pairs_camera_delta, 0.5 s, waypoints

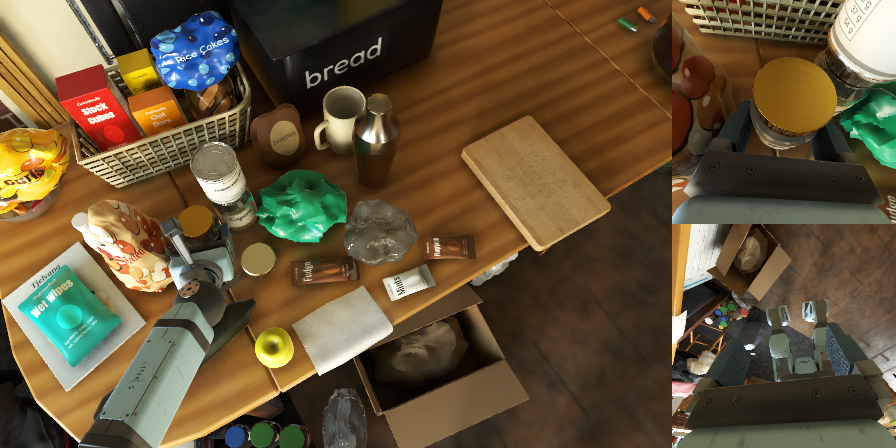R 487 139 574, 3 41 91, 97 23 -13, 94. L -242 28 865, -19 -56 81, 97 -22 7, 71. Camera 861, -2 -41 -91

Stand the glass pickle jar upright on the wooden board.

R: position x=+1 y=+0 z=+0 rotation rx=+0.1 ry=+0.0 rz=+0.0 | L: position x=+13 y=+17 z=-94 rotation rx=+0.4 ry=+0.0 rz=+0.1 grip=-8
